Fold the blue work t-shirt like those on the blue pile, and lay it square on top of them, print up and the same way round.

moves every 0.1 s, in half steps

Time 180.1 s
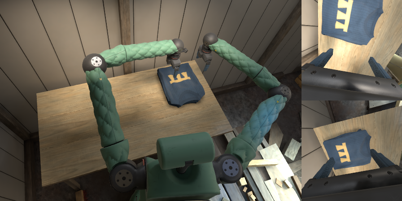C558 R606784503500600500532500405110e697745417 L554784487500600500533500405110e446707422

done
